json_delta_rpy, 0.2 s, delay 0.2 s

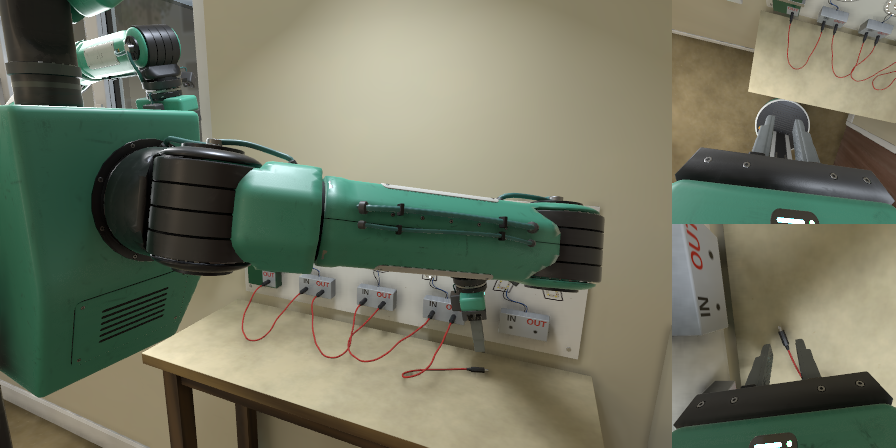R 654 -401 77, 5 -19 -98, -96 -26 0, 32. L 337 132 464, 20 4 -98, 15 -99 -1, 26. Camera -210 -586 532, 82 52 -23, 54 -84 0

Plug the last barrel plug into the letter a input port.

{"right": {"position": {"x": 0.3, "y": -0.2, "z": -2.5}, "rotation": {"roll": 0.0, "pitch": 0.2, "yaw": -0.3}}}
